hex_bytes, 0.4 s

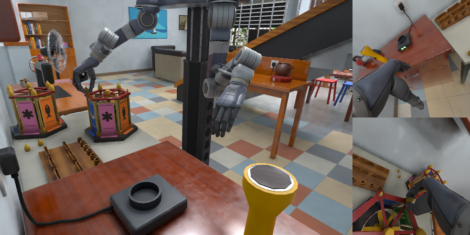R -386 232 903, -1 100 2, -92 0 -39, 12, tips 15 32 124, 24 56 125, 7 62 125, -10 41 59, -21 40 54. L 159 288 655, 0 100 0, 60 0 80, 96, tips 15 12 123, 21 -106 124, 4 -106 125, -13 -107 122, -28 -104 102. Base. Camera 1181, 0 37 93, 100 -1 0

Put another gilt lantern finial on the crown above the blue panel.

7F6803808800800800C8E7FD79580F80985280C801863811800800800800800800800800800800800800000800800800800800800800800800800800800800800800800800800
